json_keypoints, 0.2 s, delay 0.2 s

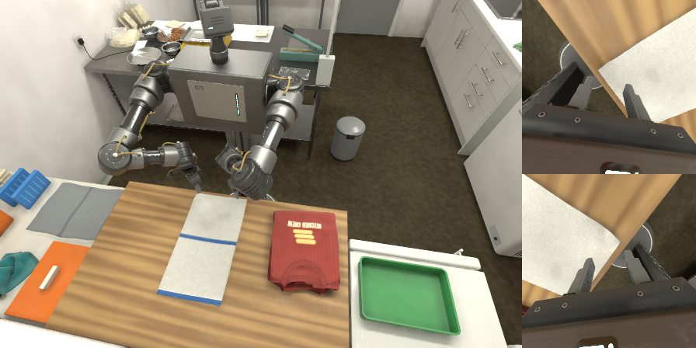R 270 -135 90, 3 3 -100, -67 -74 -4, 51. L 258 94 91, 3 -2 -100, 74 -67 3, 51. Base. Camera 905 368 1143, -58 -16 -79, -23 97 -3
{"right": {"points": [267.1, -138.3, 210.1, 294.0, -108.7, 91.5, 246.5, -161.8, 88.9]}, "left": {"points": [254.6, 96.0, 210.5, 284.2, 69.8, 91.7, 231.4, 117.2, 89.3]}, "base": [0.0, 0.0, 0.000]}

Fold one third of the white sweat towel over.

{"right": {"points": [266.5, -139.2, 188.2, 293.3, -109.6, 69.6, 245.8, -162.6, 67.0]}, "left": {"points": [254.8, 93.5, 188.3, 284.4, 67.3, 69.6, 231.6, 114.6, 67.1]}, "base": [0.1, 0.0, 0.000]}
